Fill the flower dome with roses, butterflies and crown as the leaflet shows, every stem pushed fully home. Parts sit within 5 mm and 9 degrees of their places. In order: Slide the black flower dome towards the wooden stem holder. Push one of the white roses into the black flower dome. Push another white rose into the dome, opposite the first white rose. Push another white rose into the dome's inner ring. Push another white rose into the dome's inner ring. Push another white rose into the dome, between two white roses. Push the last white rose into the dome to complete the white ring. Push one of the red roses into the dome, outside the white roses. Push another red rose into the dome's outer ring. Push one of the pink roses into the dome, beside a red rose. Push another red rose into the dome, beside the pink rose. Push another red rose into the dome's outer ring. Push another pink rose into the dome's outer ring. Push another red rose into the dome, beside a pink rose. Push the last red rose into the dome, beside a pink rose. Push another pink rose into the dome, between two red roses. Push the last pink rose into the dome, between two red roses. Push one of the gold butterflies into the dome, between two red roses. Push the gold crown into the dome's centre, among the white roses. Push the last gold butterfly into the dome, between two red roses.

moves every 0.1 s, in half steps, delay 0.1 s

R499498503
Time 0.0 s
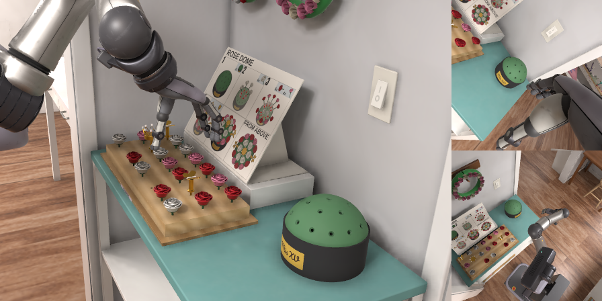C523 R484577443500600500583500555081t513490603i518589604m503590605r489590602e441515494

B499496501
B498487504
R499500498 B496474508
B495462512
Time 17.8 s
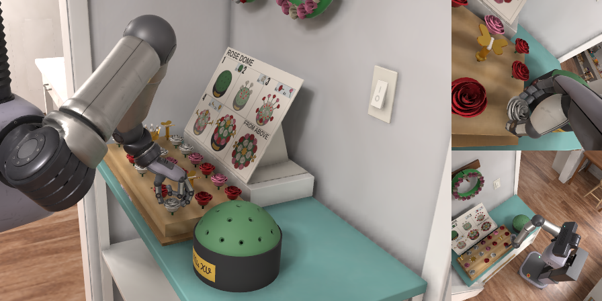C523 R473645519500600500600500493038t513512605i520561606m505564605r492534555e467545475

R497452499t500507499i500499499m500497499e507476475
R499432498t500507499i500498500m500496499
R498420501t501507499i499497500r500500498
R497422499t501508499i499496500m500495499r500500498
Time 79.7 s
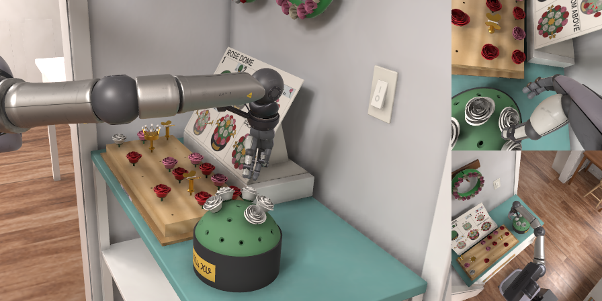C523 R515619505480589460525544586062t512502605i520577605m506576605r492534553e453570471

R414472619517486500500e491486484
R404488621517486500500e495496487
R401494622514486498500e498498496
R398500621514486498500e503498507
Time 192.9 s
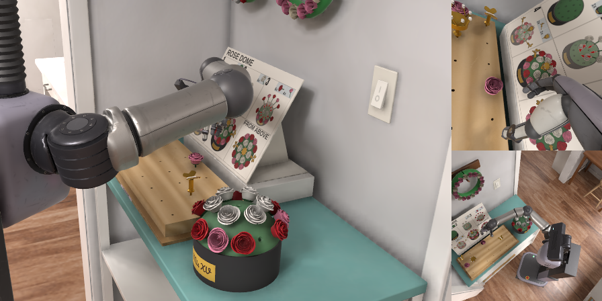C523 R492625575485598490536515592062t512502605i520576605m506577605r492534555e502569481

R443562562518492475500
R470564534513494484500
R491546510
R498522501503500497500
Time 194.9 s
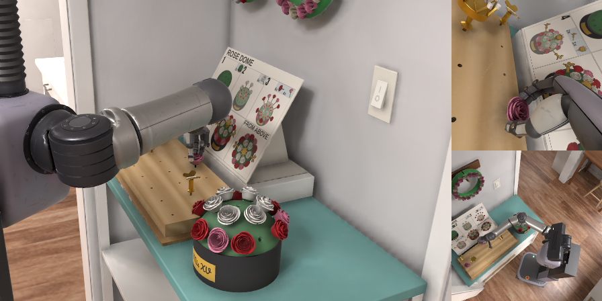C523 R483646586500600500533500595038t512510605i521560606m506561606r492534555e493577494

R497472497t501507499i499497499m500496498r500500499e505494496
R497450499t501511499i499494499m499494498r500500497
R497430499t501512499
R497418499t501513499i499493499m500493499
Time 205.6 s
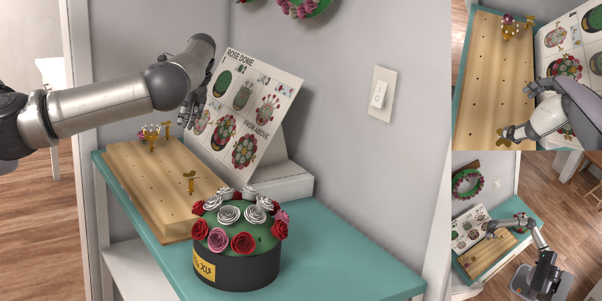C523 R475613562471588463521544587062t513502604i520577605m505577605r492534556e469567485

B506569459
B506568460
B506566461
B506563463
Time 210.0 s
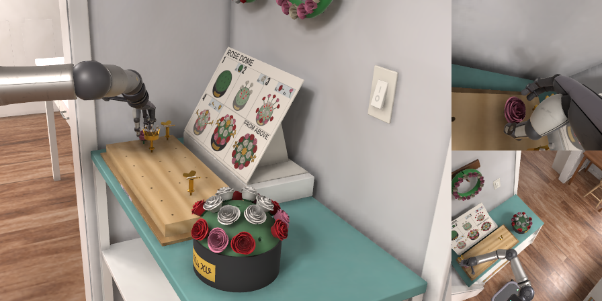C523 R441644628500600500532500595050t513508604i520569605m505571605r492534556e426579534

Rt500505500i500495500m500495500
Rt500504500i500495500m500495500
Rt500504500i500495500m500495500
Rt500504500i500499500m500495500
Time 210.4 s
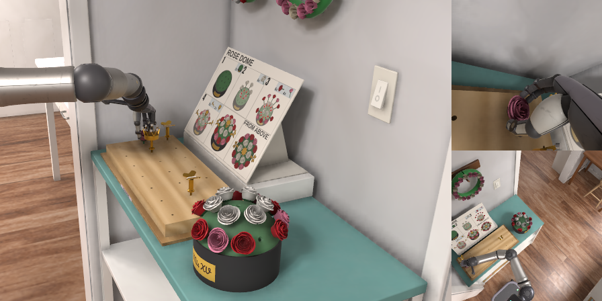C523 R441646628500600500532500595039t513513604i520563605m505565605r492534556e426581534

Rt500499500i499501500m500495500
Rt500503500i499499500m500499500
R497496499t500508499i499496500m500498499r500500498
R497488499t500510499m500497499
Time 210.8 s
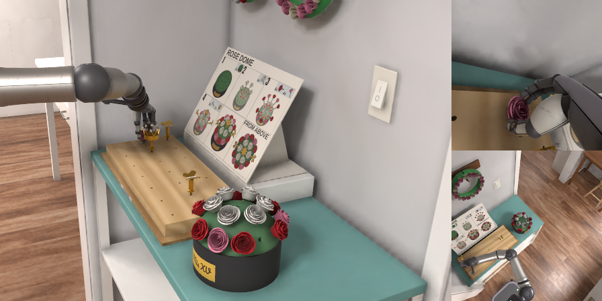C523 R441646628500600500532500595038t513512605i520563605m505563606r492534556e426581534

R498474501t500508499r500500497
R498450501t500508499i500495499m500495499
R498430501r500500498
R497420499t501509499r500500498
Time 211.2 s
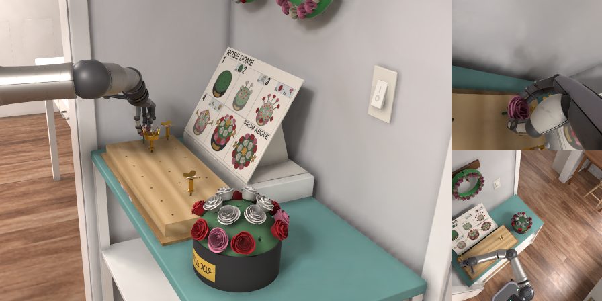C523 R441642628500600500532500595036t513514604i520563605m505563605r492534553e426579534

R496422502r500500498e497466493
R496444502r500500498e498478494
Rt501510499r500500498e499492498
Ri499495499r500500498
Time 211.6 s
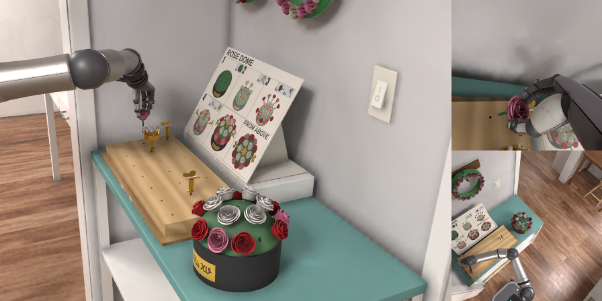C523 R441629628500600500532500595036t513514605i520562605m505563605r492534550e425573532

Rm500495498r500501498
hold
R497494499t501511498
R498472494500496496500m500495499r500501499
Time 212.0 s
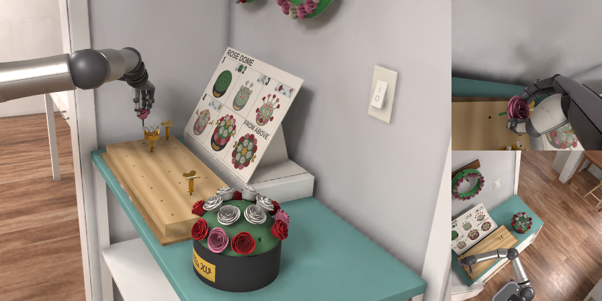C523 R441628628500600500532500595036t513514605i520562605m505562605r492534548e425572532

R499446481500488489500t500512498
R504430447499478481500i499494499e498474436
R506428409499468477500m500494499r499501500e496480405
R511440379498464473500e489488377
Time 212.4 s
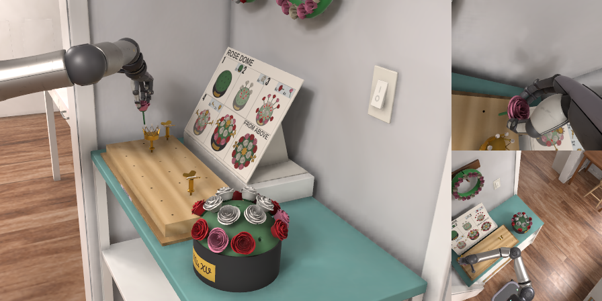C523 R442619622508600500524498597036t513514604i520562605m505563605r492535547e425569528

R513454361495462472500e479500362
R514468354493464473500
R516478353493464473500
R515486351492466475500
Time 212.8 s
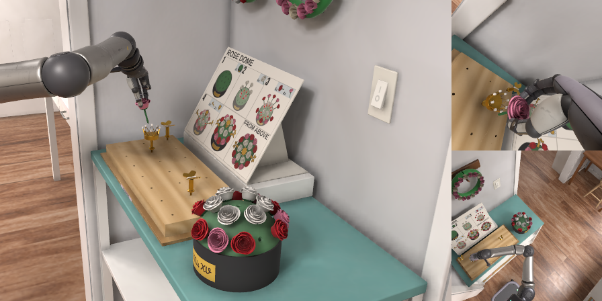C523 R445611597525597502501498600036t513514604i520562605m505563605r491536547e422568504

R515490351490468476500
R517494351488470477500
R517498351486470476500
R517502351486472476500
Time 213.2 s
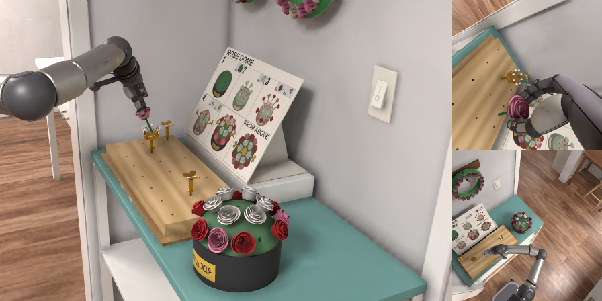C523 R449609570539592503481505598036t513514604i520562605m505563605r491536547e411573482

R517506351486472476500
R520510352484472476500
R522512351482472477500
R522514351481474475500
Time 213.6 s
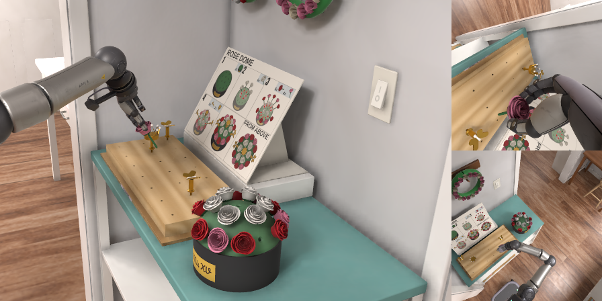C523 R453610543553585504466517592036t513514604i520562605m505563605r491536547e396580467

R523518350481474475500
R524522352479474476500e434526471
R527526353477474475500
R529530354476474473500
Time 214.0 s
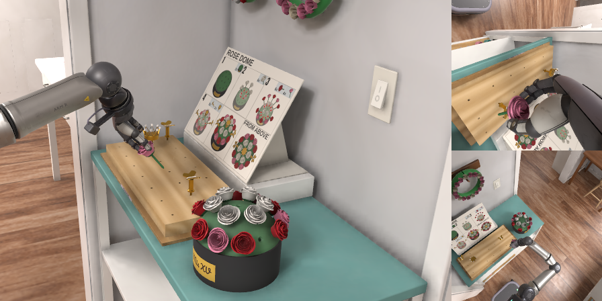C523 R457612520563577504456531584036t513514604i520562605m505563605r491536547e382587460

R535536358475476471500
R542546369473476470500
R550554385471476471500
R557556423475482476500
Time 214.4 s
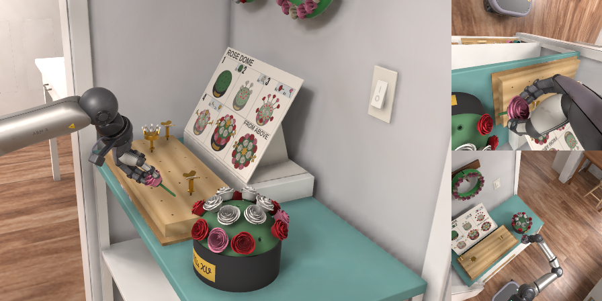C523 R464620491577564505451554569036t513514604i520562605m505563605r491536547e374590457

R556550458482488483500
R540534486490494491500
R519516499494498496500
hold
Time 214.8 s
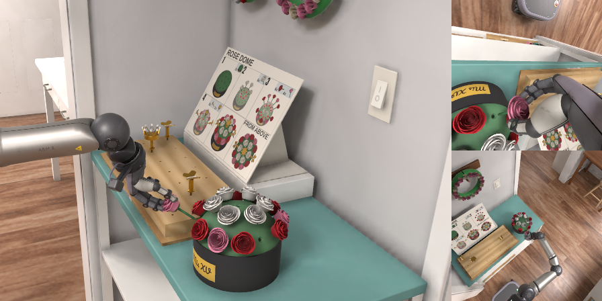C523 R473628483582557505451564559036t513514604i520562605m505563605r491536547e377590458

hold
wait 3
R500498504
hold
hold
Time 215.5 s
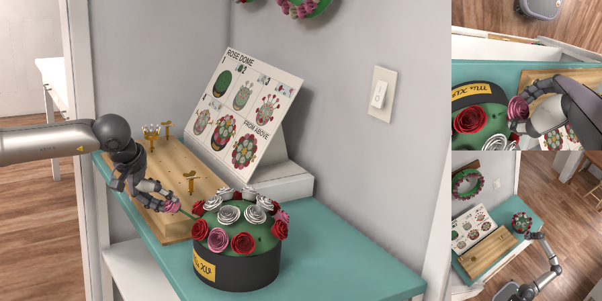C523 R473628483582557505452565559036t513514604i520562605m505563605r491536547e377589458

hold
R501498502
R504500500
R509502501
R511504500499500498500
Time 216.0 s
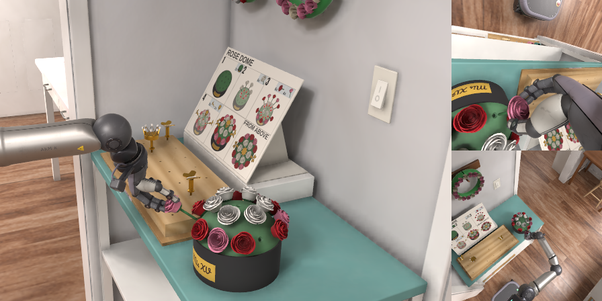C523 R474628483582557505452565559036t513514604i520562605m505563605r491536547e378589458

R511506500
R510506503
R510506503
R510506503
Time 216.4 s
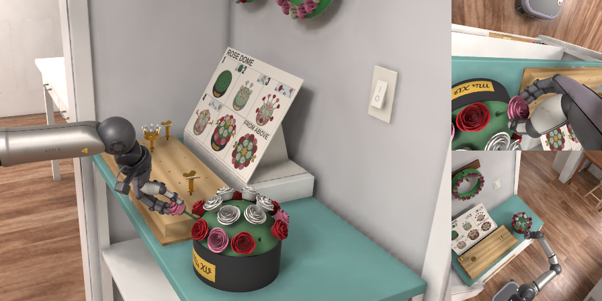C523 R476629483583556505452566558036t513514604i520562605m505563605r491536547e379589459

R510508503
R510508503
R510506503
R510506503
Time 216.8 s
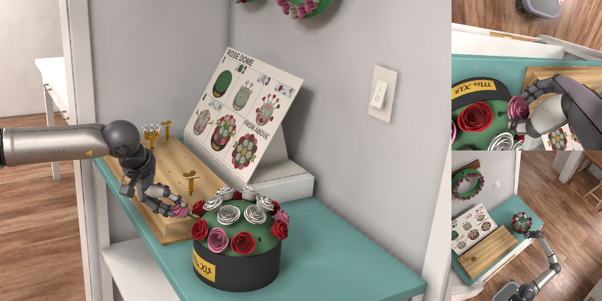C523 R478631483583556504452566558036t513514604i520562605m505563605r491536547e381588459

R510506503
R510506503
R512506502
R510506504
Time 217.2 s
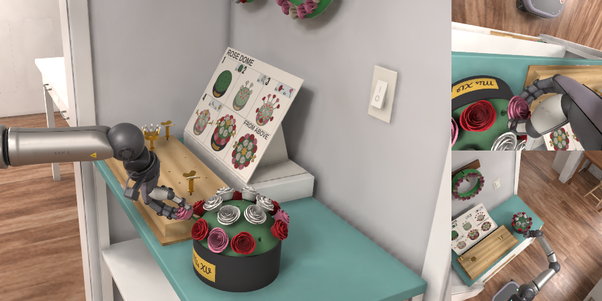C523 R480632483583556504452566558036t513514604i520562605m505563605r491536547e383588460

R510506504
R510506503
R510508503
R510508503
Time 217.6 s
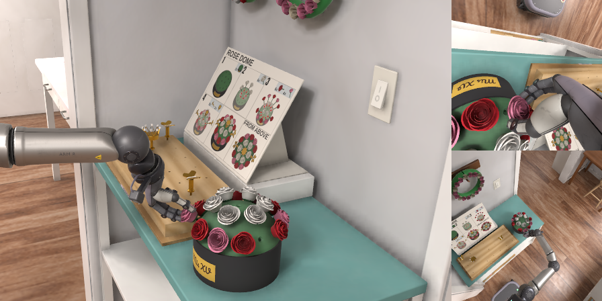C523 R482634483583556504452566558036t513514604i520562605m505563605r491536547e385587461

R510506503
R510506503
R512506502
R512506502
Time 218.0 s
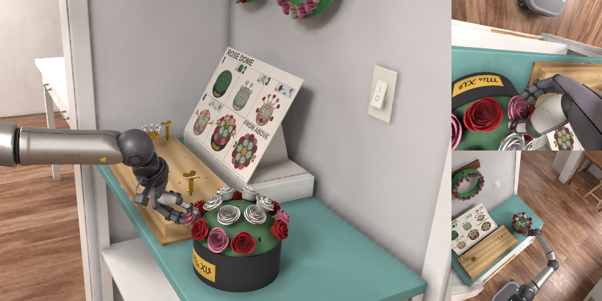C523 R484635483583556504452566558036t513514604i520562605m505563605r491536547e387586462

R510506504
R508504503
hold
R501500502
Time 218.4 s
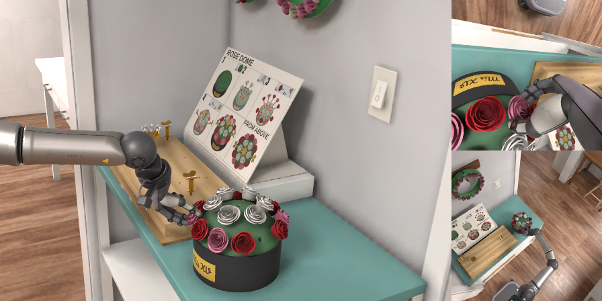C523 R485636483583556504452566558036t513514604i520562605m505563605r491536547e389586463

hold
hold
Rt502512498
hold
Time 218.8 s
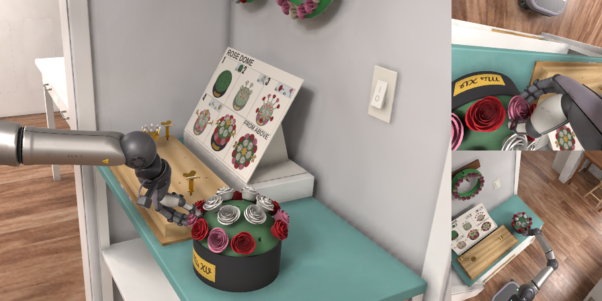C523 R485636483583556505452566558036t513514604i520562605m505563605r491536547e389586463

hold
Rt500506499i500497500m500497499
Rt499500500i500499500m500501500
Rt499499500i500501500m500502500
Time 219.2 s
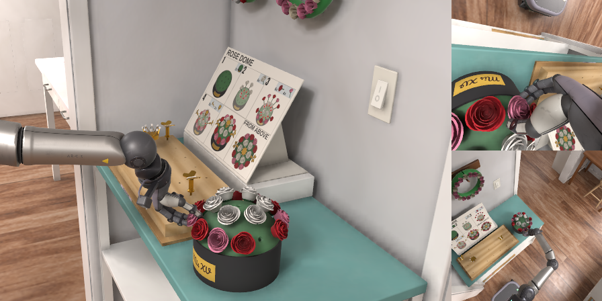C523 R485636484583556504452566558036t513513604i520562605m505563605r491536547e389586463

R503500503t500498500i500503500m500503500
Rt500497500i500504500m500504500
R497498503t500496500i500504500m500504500
R477482501503500501500t500497500i500503500m500503500r500499501
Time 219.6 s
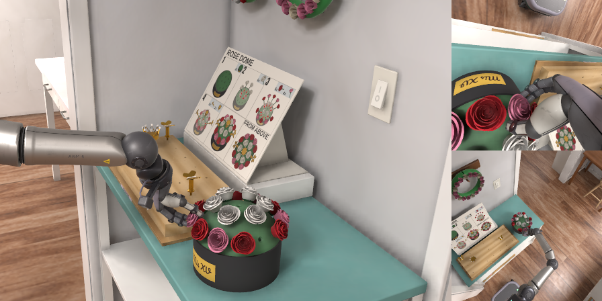C523 R486636484583556504452566558043t513511604i520566605m505567605r491536547e389586463

R455464501506504504500t500499500i500502500m500502500r500499504
R443452508518514512500i500502500
R445450520532524520500r501499505
R462456535541532527500r501499504
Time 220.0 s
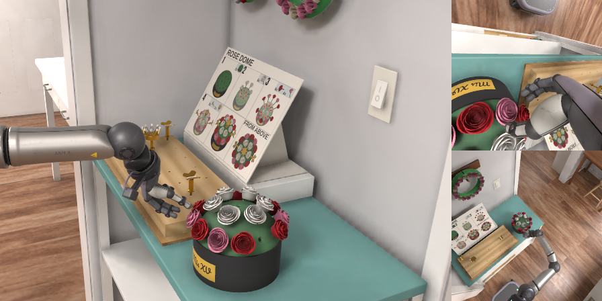C523 R478630484580559504453559565047t513509604i520568605m505569605r491535551e383588460

R478466548542536530500r500499504
R491472558541538531500
R497476562541540531500r500500501
R502478564538542530500
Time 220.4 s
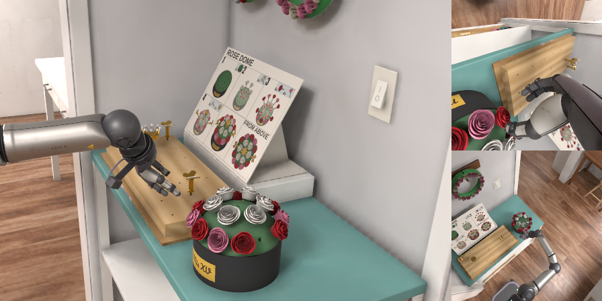C523 R474625491571570504460535585047t513509604i520569605m505569605r491534555e382588460

R505482567536542531500
R509482570534544530500
R510484572534546530500
R512484573532548530500
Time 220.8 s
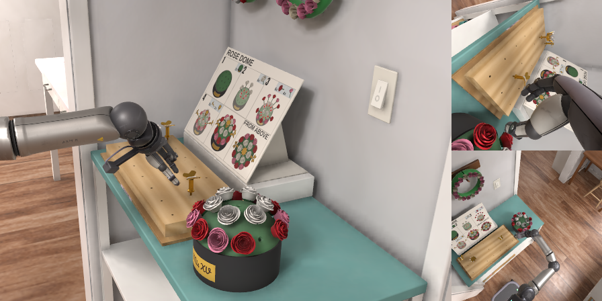C523 R475622504556583504485505599047t513509604i520569605m505569605r492534555e385587461

R512486573529550529500
R512488573525550531500
R513490575523552530500
R514492572521554530500
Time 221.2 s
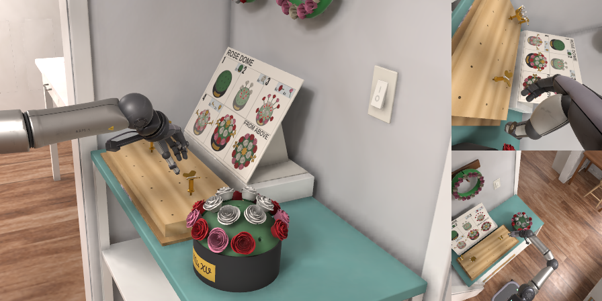C523 R477620516543590505513489599047t513509604i520569605m505569605r492534555e389585463

R514494572520554529500
R513496570518554529500
R513498568515554531500
R513504564512556530500
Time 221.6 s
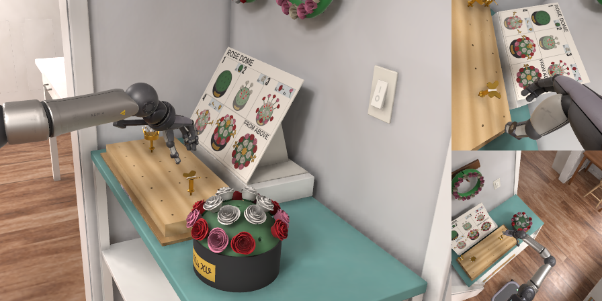C523 R479619528527596505547483587047t513509604i520569605m505569605r492534555e395582467

R513510559509558529500
R513522553508558529500
R511532547505556528500
R507550534503546524500
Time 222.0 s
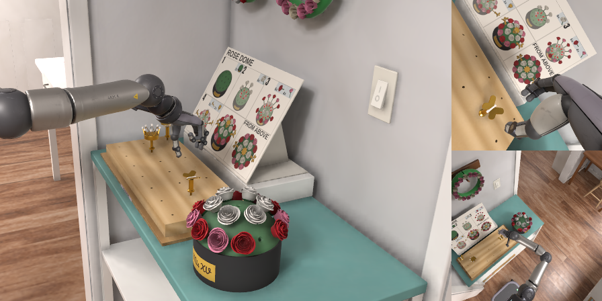C523 R481622540507600504579492560047t513509604i520569605m505569605r492534555e403578473

R504558520500534517500
R501546508499520509500
hold
hold
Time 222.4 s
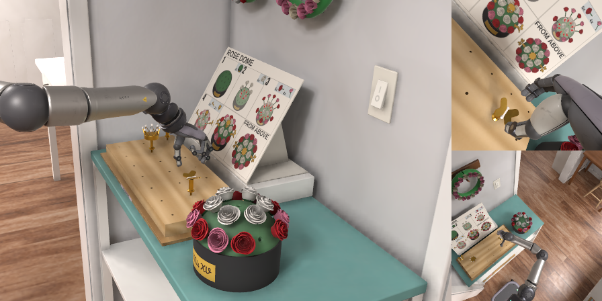C523 R482631543498600504590500544047t513509604i520569605m505569605r492534555e409577479

hold
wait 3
R496496502
hold
hold
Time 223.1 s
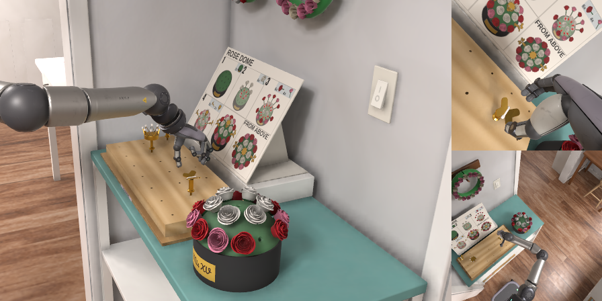C523 R482632543498600504590500543047t513509604i520569605m505569605r492534555e409577479

R498498501
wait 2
R499504503501496502500t500503500i500499500m500499500
R500514504501494502500t500508500i500496500m500497500r500500499
R500534504t500502500i500499500m500499500r500500501e507514506
R500552504i500499500m500499500r500500501
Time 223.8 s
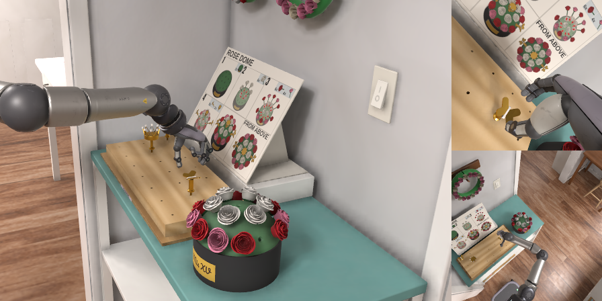C523 R482632544497600505589500545043t513512605i520568605m505568605r492534555e409577479

R499560503
R498554501
R496536502
hold
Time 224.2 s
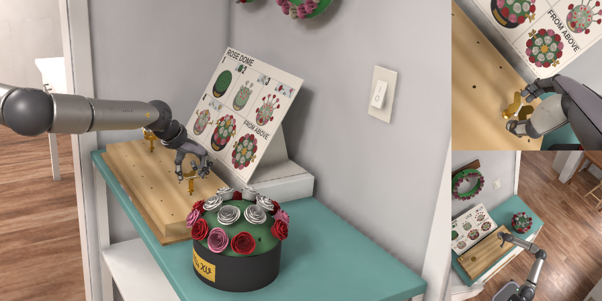C523 R482642544497600505589501546043t513512604i520567605m505567605r492534556e410580480

hold
R498498501
hold
Rt500504500i500496500m500496500
R498500501t500505500i500495500m500495500
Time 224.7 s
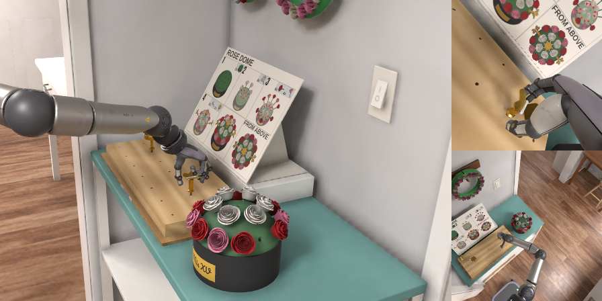C523 R482644544497600505589500546043t512512604i520567605m505567605r492534556e411580481

R498502501502498499500i500495500m500495500
Rt500504500i500495500m500495500
Rt500504500i500495500m500495500
R498500501t500504500i500495500m500495500
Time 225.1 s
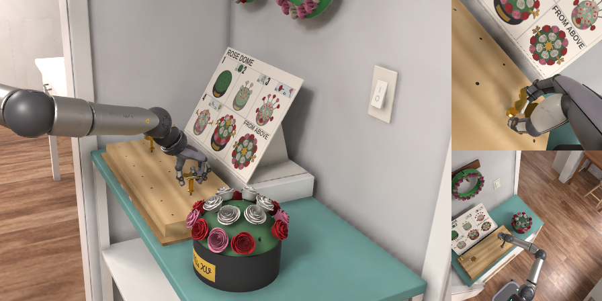C523 R482645544497600505589500546030t513517604i520560605m505560605r492534556e411581481

Rt500504500i500495500m500495500
Rt500504500i500495500m500495500
Rt500504500i500495500m500495500
Rt500505500i500495500m500495500
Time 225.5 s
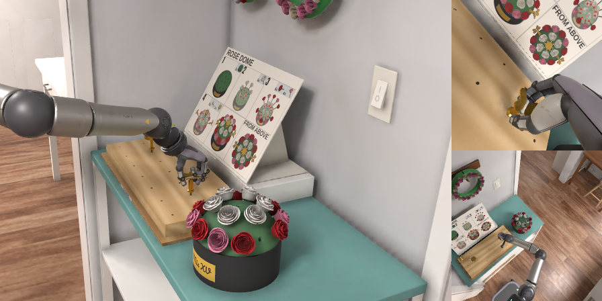C523 R482645544497600506589500546020t513522605i520554605m505554605r492534556e411581480

Rt500505500i500495500m500495500
Rt500505500i500495500m500495500
Rt500499500i499500500m500495500
Rm500495500
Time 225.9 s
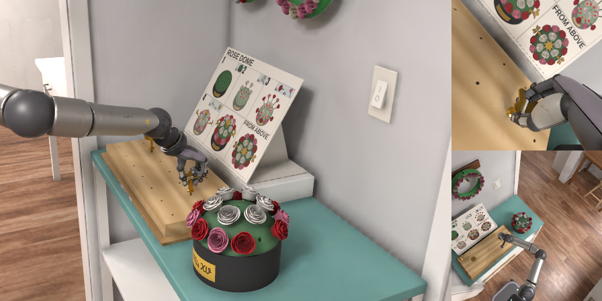C523 R482645544497600506589500546012t512525605i521551606m505549606r492534556e411581480

R499496503t500500499m500494499
R499486503t501508498i500495499m500499499r500500499
R499472503t501513497i500493498m500498498r500500497
R496450502t501511498i500495499
